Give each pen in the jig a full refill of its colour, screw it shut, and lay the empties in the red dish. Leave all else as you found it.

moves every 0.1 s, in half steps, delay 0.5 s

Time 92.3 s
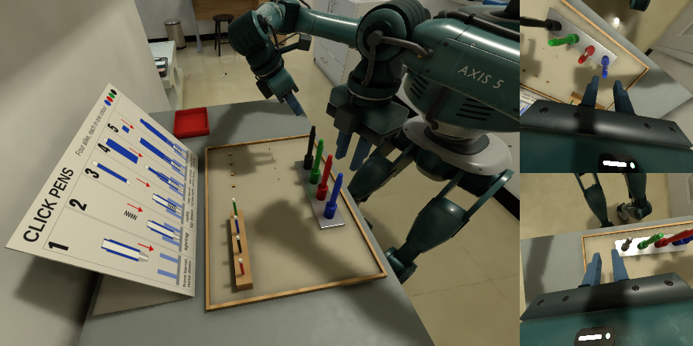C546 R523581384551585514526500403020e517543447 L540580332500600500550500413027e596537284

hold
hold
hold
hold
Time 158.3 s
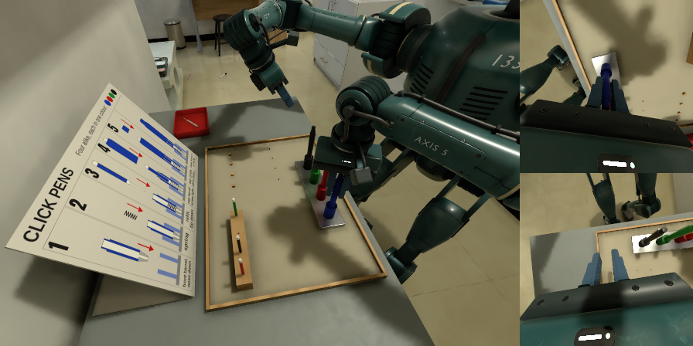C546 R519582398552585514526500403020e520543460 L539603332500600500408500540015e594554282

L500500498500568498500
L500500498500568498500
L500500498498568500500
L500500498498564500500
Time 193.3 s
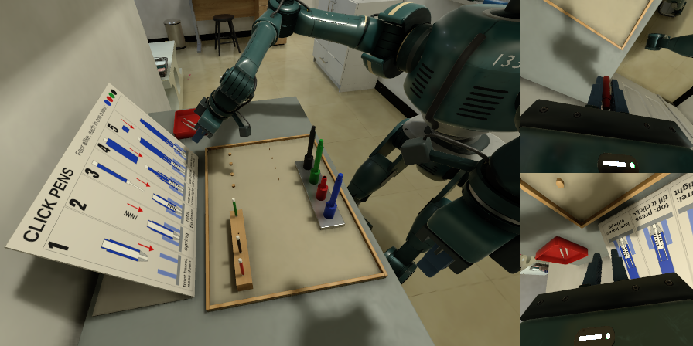C546 R455600384439577518478505403018e516542442 L555580283500600500590500543014e626541263

R538492395500466494500
R538494397500468492500
R538496395500468492500
R540496395498468492500
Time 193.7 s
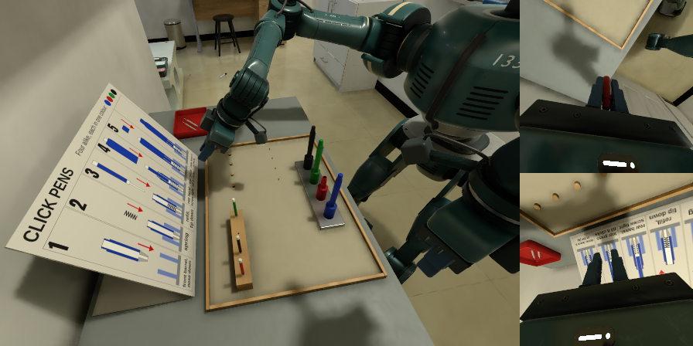C546 R463597361442581504503506400018e516541430 L555580283500600500590500543014e626541263

R540496395498468492500
R540496397500466494500
R540498397500466494500
R538496401500468494500
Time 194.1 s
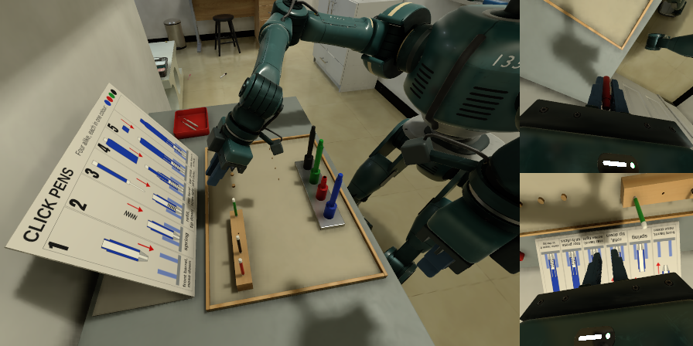C546 R473596336448585488531506405018e519541412 L555580283500600500590500543014e626541263

R534496411500472494500
R525496437498482496500
R513498466498490498500
R504498484500494500500
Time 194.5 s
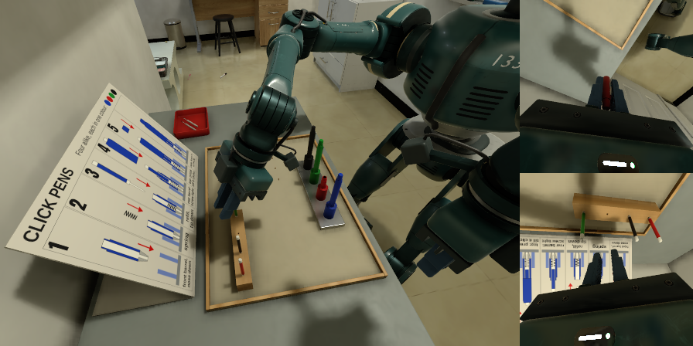C546 R480595316457587478551503414018e523544400 L555580283500600500590500543014e626541263

R502500494
hold
hold
hold
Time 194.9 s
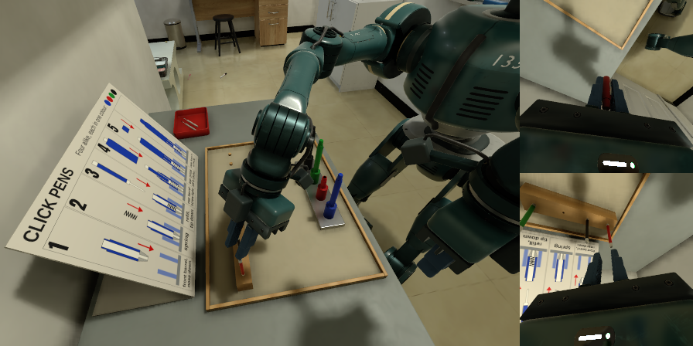C546 R488595297466589470567500426018e532548384 L555580283500600500590500543014e626541263

hold
R498520500
R498540502
R498548502
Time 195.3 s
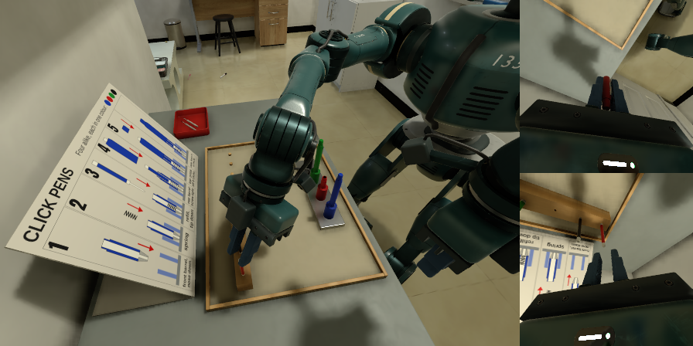C546 R489594295467589469569500428018e534549382 L555580283500600500590500543014e626541263

R498538502
R500522500
hold
hold
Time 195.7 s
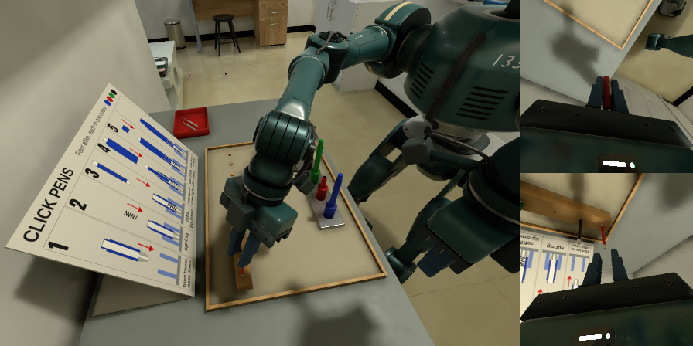C546 R489597295467589469569500428018e534549382 L555580283500600500590500543014e626541263

hold
R500500500500500500482
hold
hold
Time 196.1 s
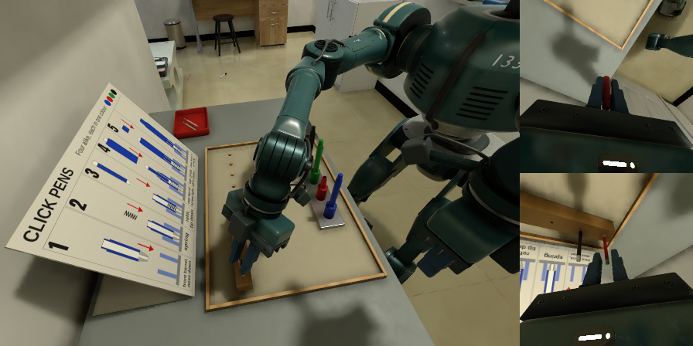C546 R488604295467589469569500428018e533553382 L555580283500600500590500543014e626541263

hold
hold
hold
R500484500
R500454500
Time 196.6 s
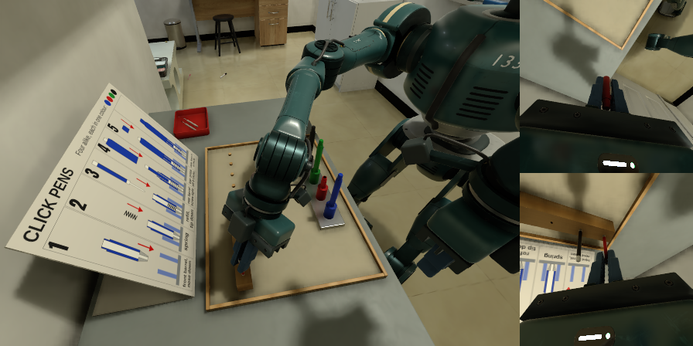C546 R488604295467589469569500428005e533553382 L555580283500600500590500543014e626541263

R506428506
R514414516
R529426533
R547458551500500498500
R561484563
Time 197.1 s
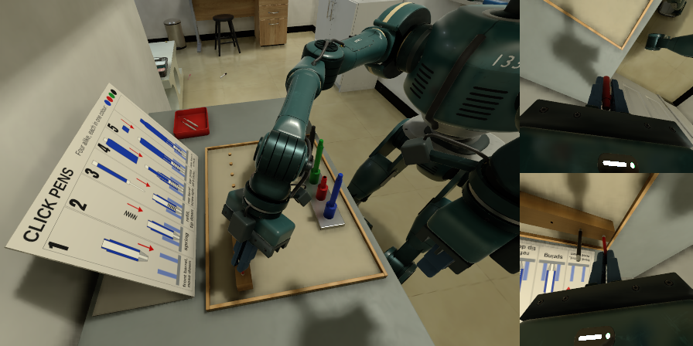C546 R488603295467589469569500428005e533553382 L555580283500600500590500543014e626541263

R567494571
R572494575
R572494577
R574494576e487472566
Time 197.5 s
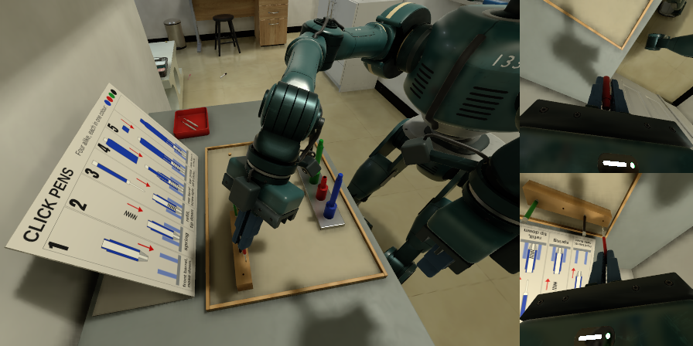C546 R492586299467589469569500428005e530543388 L555580283500600500590500543014e626541263

R574494576
R574494576
R574494574502500496500
R569494571
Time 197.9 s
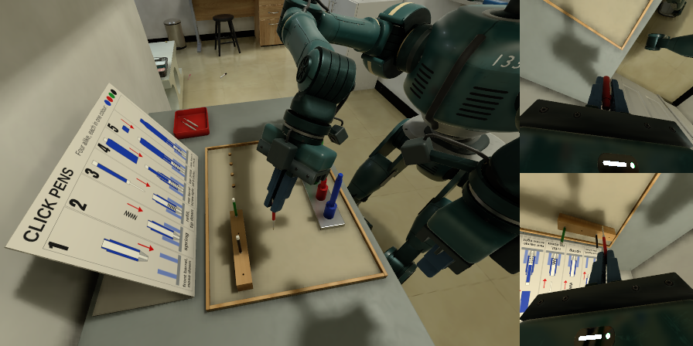C546 R506583314466589468569500428005e522536406 L555580283500600500590500543014e626541263

R557496559
R543498545
R525500525
R512500510
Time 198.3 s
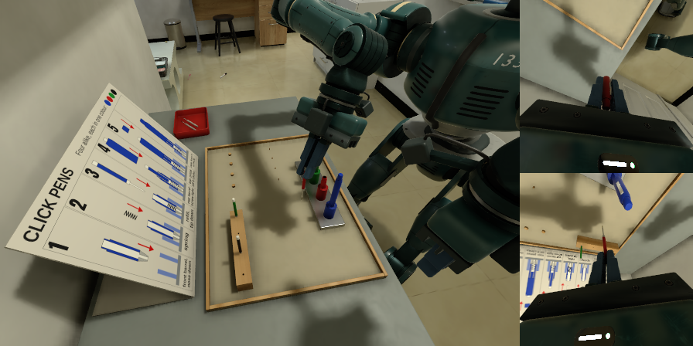C546 R523581332466589468569500428005e520530423 L555580283500600500590500543014e626541263

R506500504
hold
hold
hold
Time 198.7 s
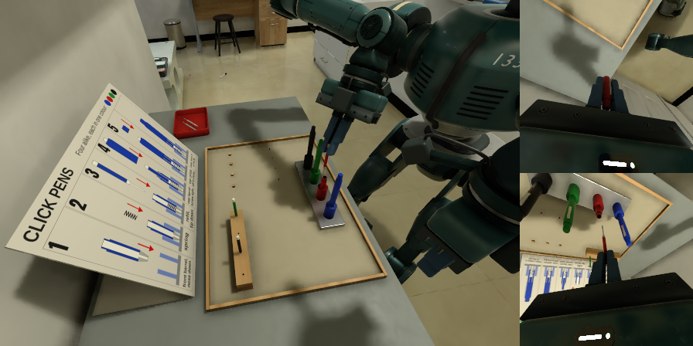C546 R533580343467589468569500428005e520528429 L555580283500600500590500543014e626541263

hold
R500528502e498506500
R498554502
R498558502
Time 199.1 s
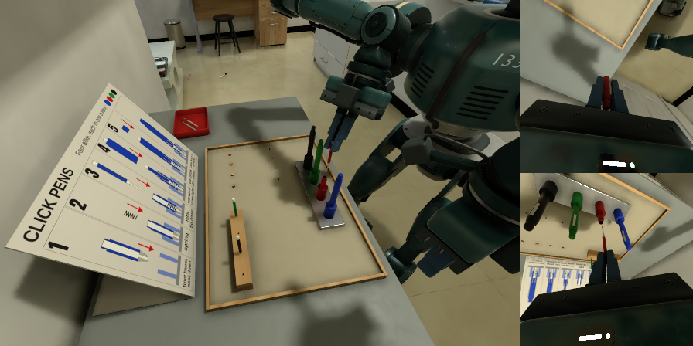C546 R535580345468589469569500428005e520528429 L555580283500600500590500543014e626541263

R500548502
R502528500
R502510500
hold
hold
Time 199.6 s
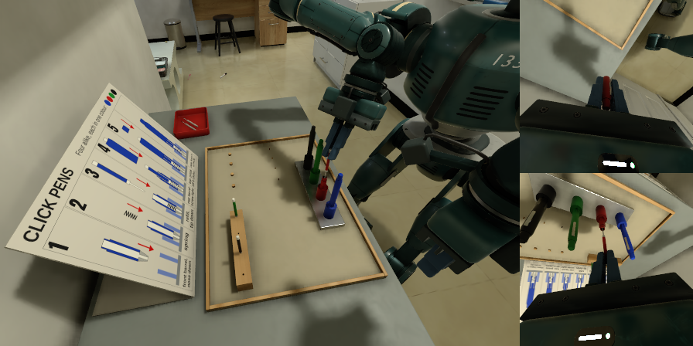C546 R535589345468589469569500428005e519531428 L555580283500600500590500543014e626541263

R500514500
R500528500
R500534500
R502530500
R502516500
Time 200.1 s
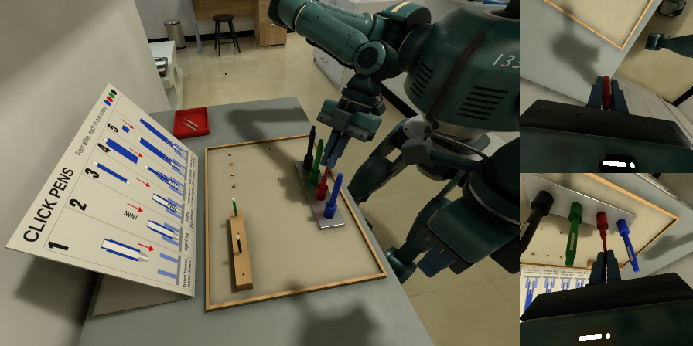C546 R535592345467589469569500428005e518533428 L555580283500600500590500543014e626541263

R500504500
hold
hold
R500500500500500500515
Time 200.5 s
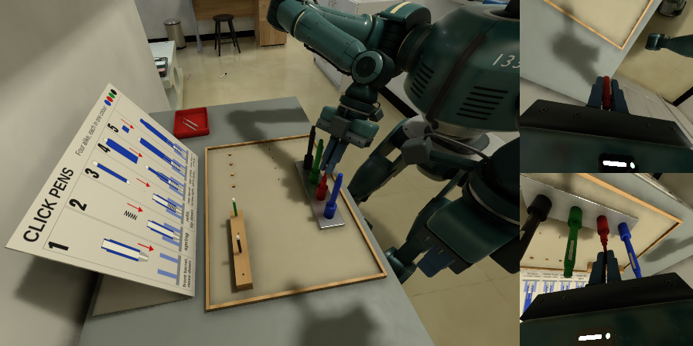C546 R535597345467589469569500428005e517536427 L555580283500600500590500543014e626541263

hold
hold
hold
R500482500
R500450500
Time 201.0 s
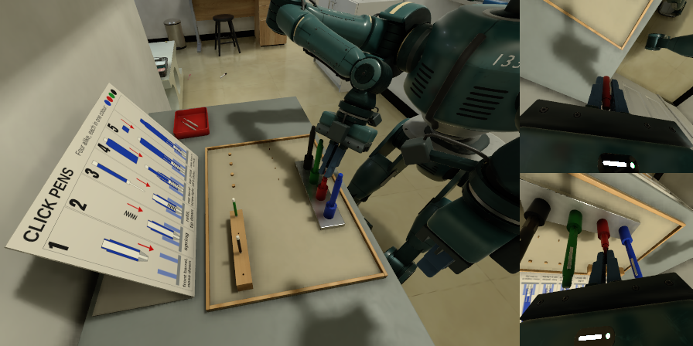C546 R535599345467589469569500428005e517537427 L555580283500600500590500543014e626541263

R498422504500500498500
R494408512502502496500e515456526
R491426530506506488500e513468536 L494500518
R485466556512512478500 L487500548
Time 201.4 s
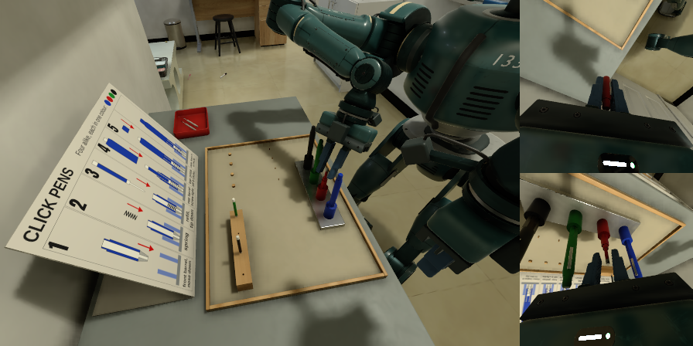C546 R535599345467589469569500428020e517537427 L555580283500600500590500543014e626541263

R478498574517514472500 L478500578
R476506581517516470500 L472500597
R480508578517516470500 L470502605
R480508578517516470500 L468502609e437484541
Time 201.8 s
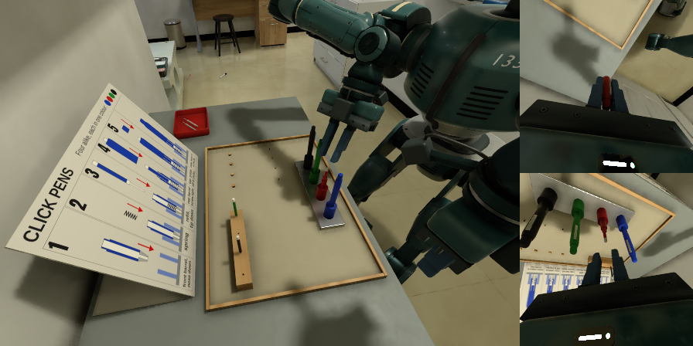C546 R535585347469590469569499427020e519530431 L555580283500600500590500543014e626541263

R478506578517516470500 L468502607e439482545
R480504578517516470500 L470502607
R480504578517516470500 L470502607
R480504578519514470500e511516542 L470502607
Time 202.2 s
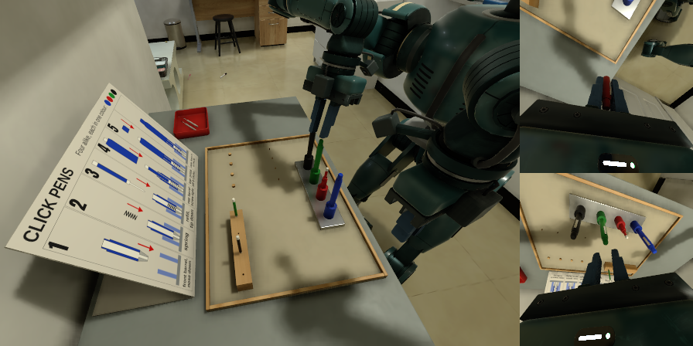C546 R531581361484597481561495421020e519532443 L551580298500600500590500543014e618540267

R480502576517514472500e513512540 L472512597
R480502576517516472500 L476534585
R480502576519516470500 L483544558
R480502576519516470500 L493538526
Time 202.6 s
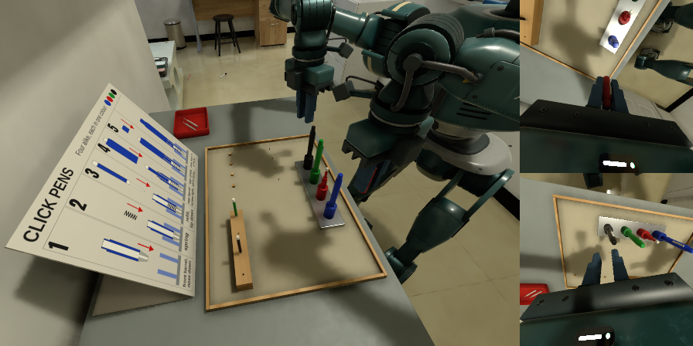C546 R526582378506600495549492413020e520537455 L544581321500600500590500544014e603537277

R481500568515514474500 L498526506
R485500556514510478500 L500512500
R491500538510506484500 L500504500
R496500516
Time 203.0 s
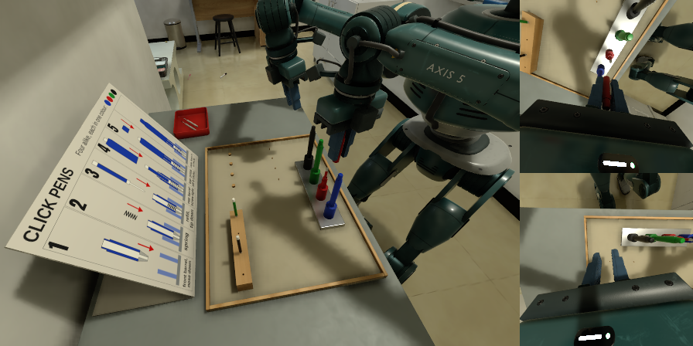C546 R521583398532595507536495407020e523542466 L537586344500600500590500543014e589538292

hold
hold
L502524498
L502544498
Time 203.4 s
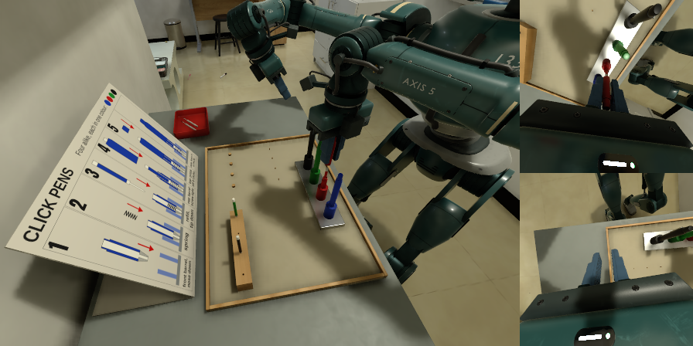C546 R518583410549587512527498404020e524545470 L537590346500600500590500543014e589540292

L502542498
L500526500
L500514500
L500506500
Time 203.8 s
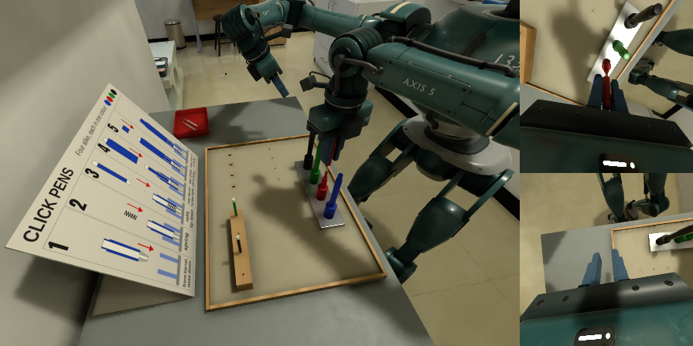C546 R517583412551585513526499403020e525545470 L537590346500600500590500543014e589540292

L500502500
hold
hold
hold
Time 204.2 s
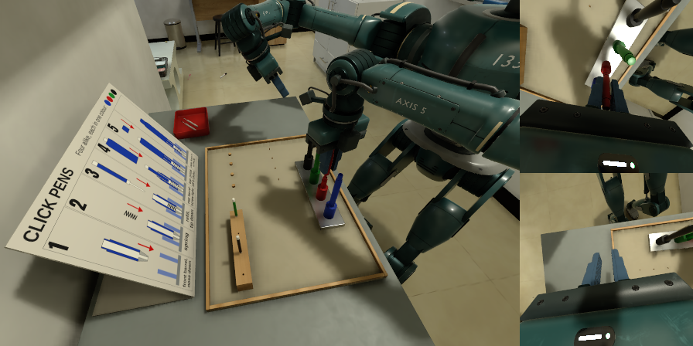C546 R517583412551585513526499403020e525545470 L537598346500600500590500543014e588544291

hold
L500504500e500492502
L500508498e500498500
L500510500e500506498
L500510500e500502500
L500508500e500502500
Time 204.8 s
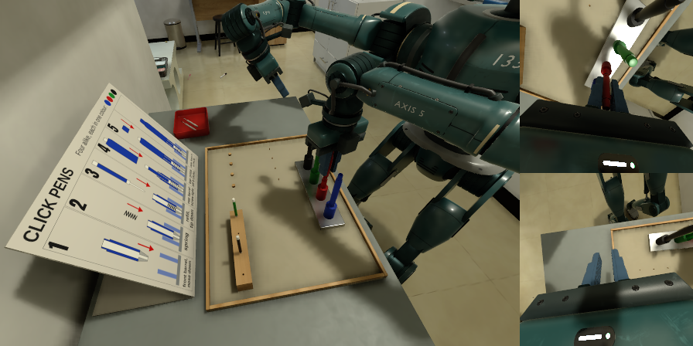C546 R517583412551585513526499403020e525545470 L537599346500600500590500543014e588545291

L500504500
L500502500
hold
hold
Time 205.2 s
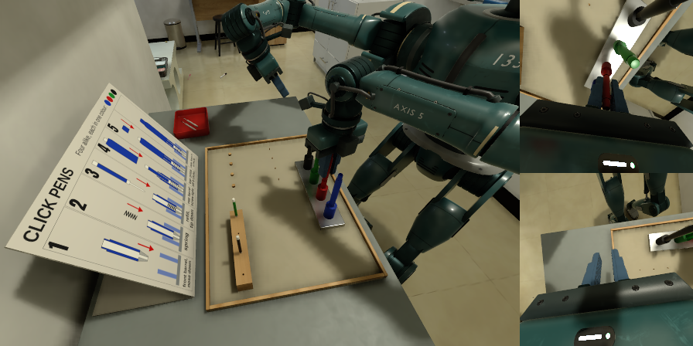C546 R517583412551585513526500403020e525545470 L537601346500600500590500543014e588545291

L500500500500546500500
L500500500500592500500
L498500500500608500500
L500500500500610500500e500508498
L500502502500610500500
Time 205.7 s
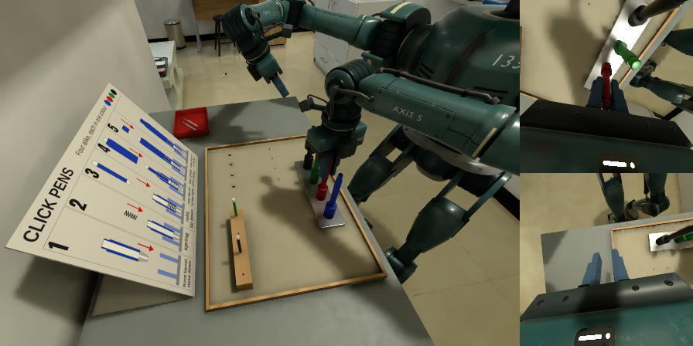C546 R517582412551585513526499403020e525545470 L537602346500600500590500543014e588545291

L500502502500608502500
L500500502500610500500e500502500
L500500500500612500500
L500500502498612500500
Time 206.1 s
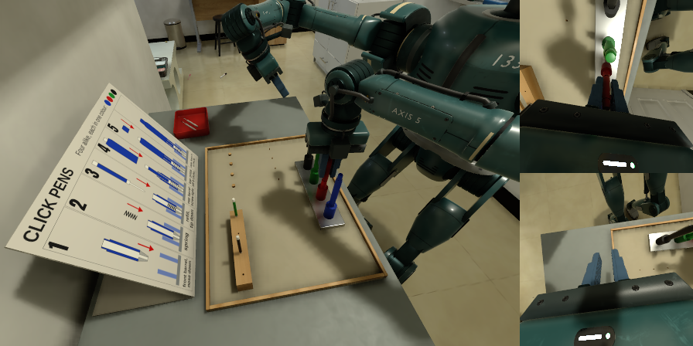C546 R517583412551585513526499403020e525545470 L537602345500600500600500490014e588547290

L500500502498610500500
L502500500500608500500
L502500500500610500500e500504498
L502500500500612500500
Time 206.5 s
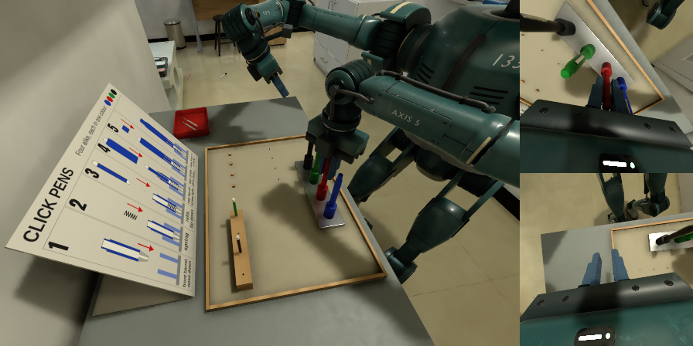C546 R517583412551585513526500403020e525545470 L537602346500600500561501420014e588548290

L502500500498610498500
L502500500498610498500
L502500500498610500500e500502500
L502500500500610500500
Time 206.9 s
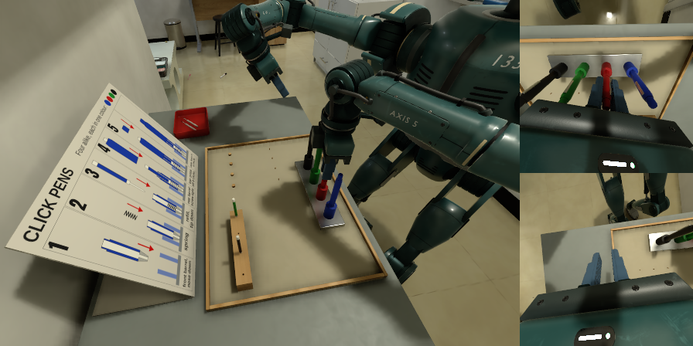C546 R517583412551585513526499403020e525545470 L537602346499600500482500402014e588551290

L500502498498610498500
L500502498498610498500e498498504
Re502500502 L500500498498612500500
L500500498500610500500
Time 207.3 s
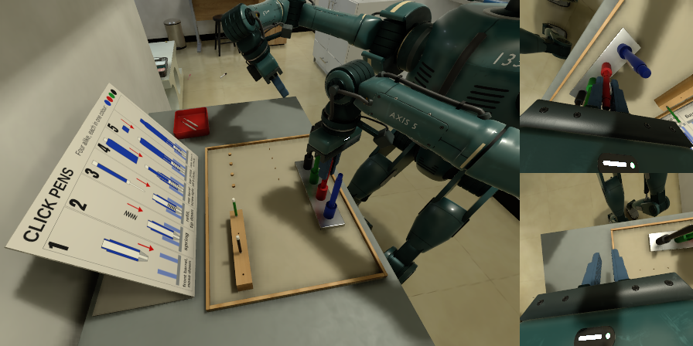C546 R517583412551585513526499403020e525545470 L537602346500600500415500448014e588552290

L500500498498610500500
L500502498498610500500
L500502498498610500500
L500500498498608500500
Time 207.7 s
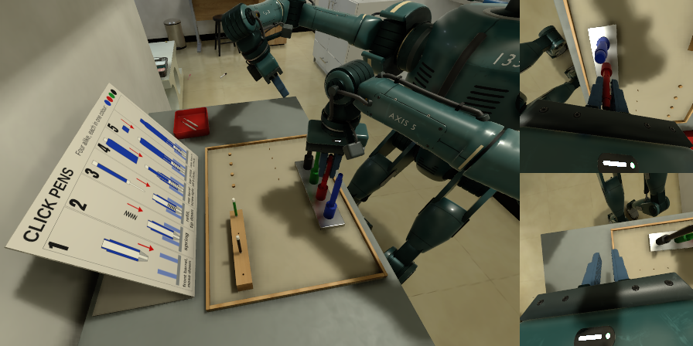C546 R517583412551585513526499403020e525545470 L537602346500600500404500528014e588552290

L500500498498610500500e502498498
L500500500498610500500
L500500500498602500500
L500500498500564500500
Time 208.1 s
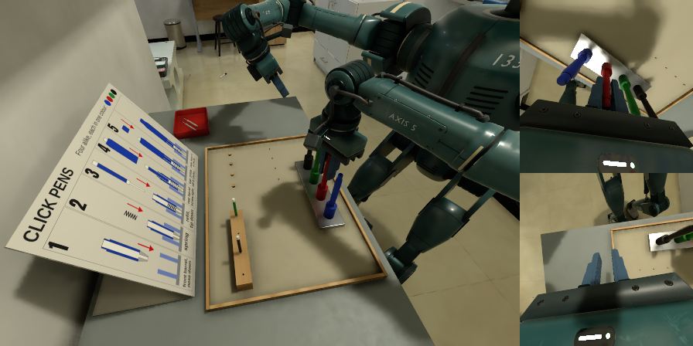C546 R517582412551585513526499403020e525545470 L537602346500600500456500590014e587553290

L500500498500522500500
hold
hold
L500500500500454500515
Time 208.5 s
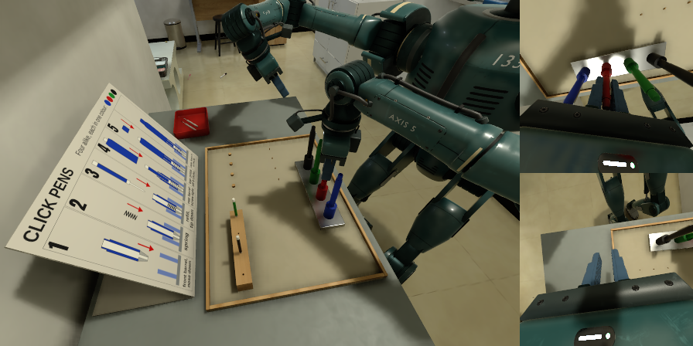C546 R517583412551585513526499403020e525545470 L537602346500600500536500593014e587554290

L500500500500408500510e500494500
L500500500500392500500
L500500500500390500500
L500502500500390500500e498494504
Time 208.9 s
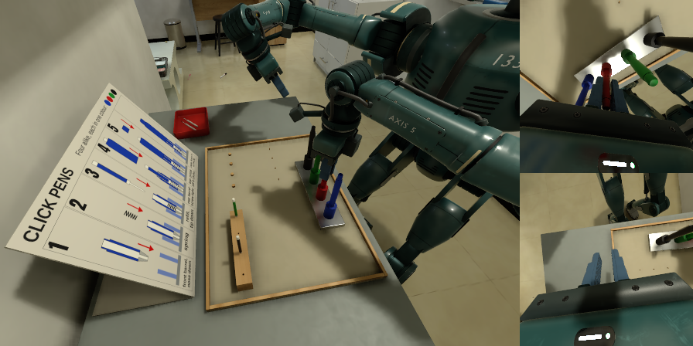C546 R517583412551585513526499403020e525545470 L537602346500600501561500579014e587555290

L500500500500390500500
L500498502502390500500
L500498500502392500500
L500502500500390500500e502492498
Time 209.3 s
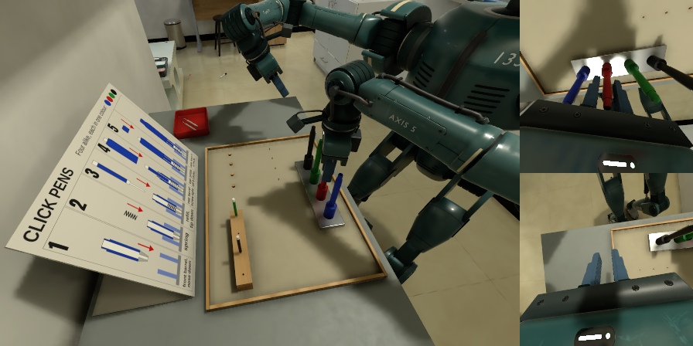C546 R517582412551585513526500403020e525544470 L537602345500600500501500600024e587554290

L500500500500390500500
L500500500500390500500
L500502500502390500500
L500500500502390500500e500494500
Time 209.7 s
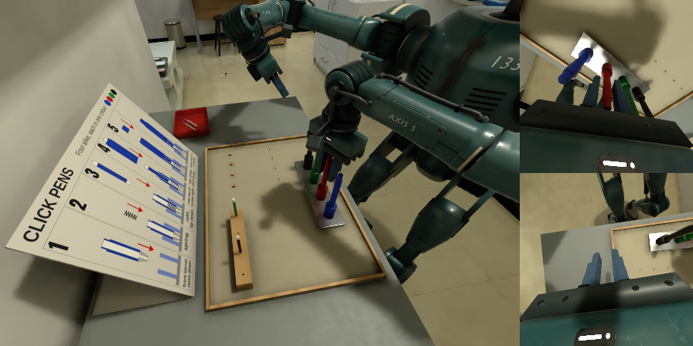C546 R517582412551585513526499403020e525545470 L537602346500600500435500576024e588553290

L500498500500390500500
L500500500500390500500
L500502500502390500500e500490502
L500500500502390500500
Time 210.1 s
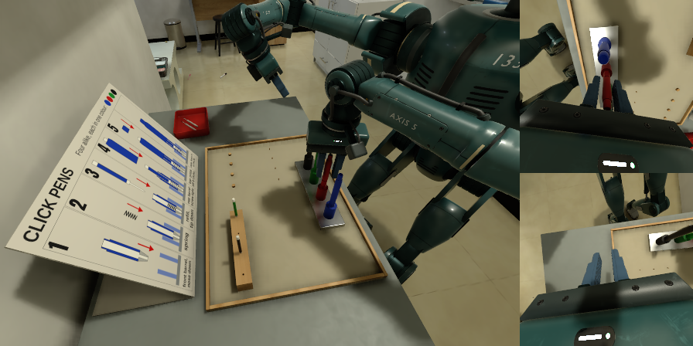C546 R517583412551585513526499403020e525545470 L537602346500600500400500502024e588552290

L500498500500390500500
L500498500500390500500
L500500500502390500500
L500500500502390500500e502492498
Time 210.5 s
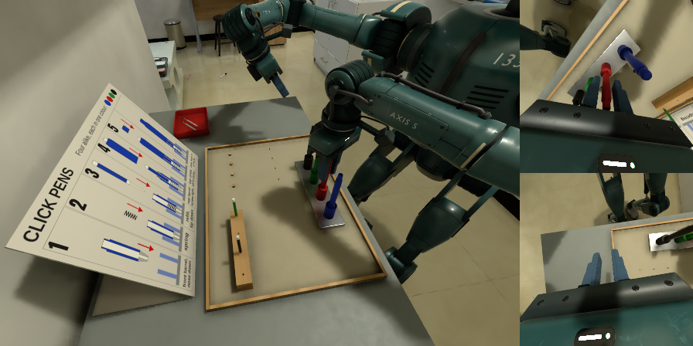C546 R517583412551585513526499403020e525544470 L537602346500600500431500428024e588552290

L500500500500390500500
L500500502500390500500
L500502502502390500500e502490500
L500500500502390502500
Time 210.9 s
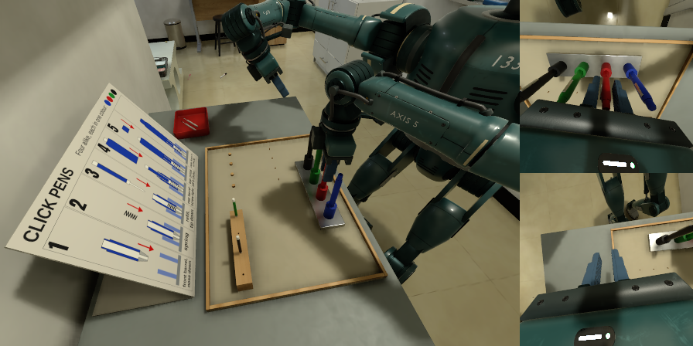C546 R517582412551585513526499403020e525545470 L537602346500600500507500400024e588550290

L500498498500390500500
L500500500500388500500
L500500500500396500500e500490502
L500500500500436500500
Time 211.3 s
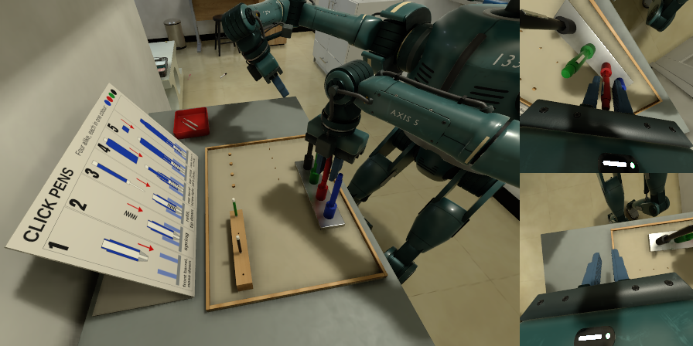C546 R517583412551585513526499403020e525545470 L537602346500600500578500438024e588549290

hold
hold
hold
L500500500500506500485
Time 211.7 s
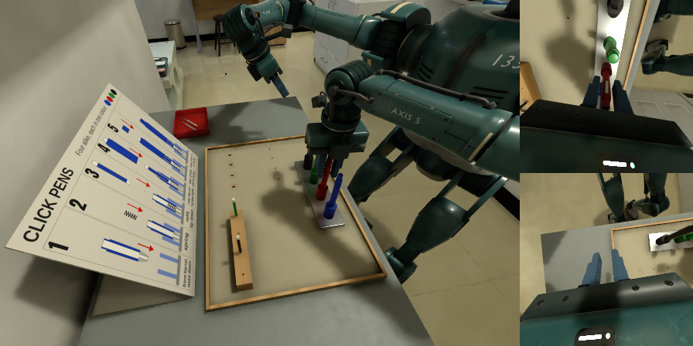C546 R517583412551585513526499403020e525545470 L537602346500600500599500516024e588547290

L500500500500518500500
L500500500500552500500
L500500500500590500500
L500500500500606500500e500508498
